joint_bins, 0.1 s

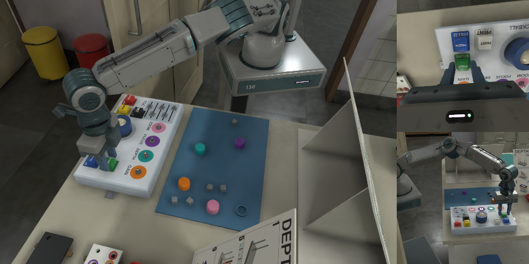R joints 34 65 -46 52 42 76 42, 478 -543 57, 0 0 -100, -92 39 0, 34. Torso joints 476. Camera 959 -401 645, -67 12 -73, 17 99 1

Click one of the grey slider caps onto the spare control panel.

120 118 128 147 125 122 117 79 128
